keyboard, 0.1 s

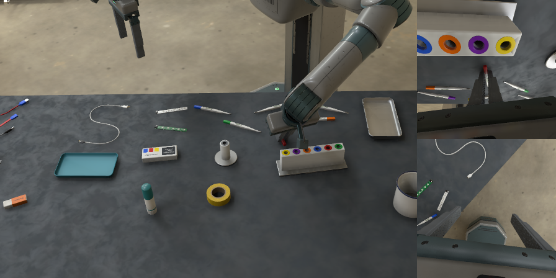R -319 883 1402, 0 100 0, -50 0 87, 128. L 122 1029 1089, -13 86 49, -97 0 -26, 8. Camera 1046, -6 68 73, 100 9 0

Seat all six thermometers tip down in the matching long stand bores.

L> x7
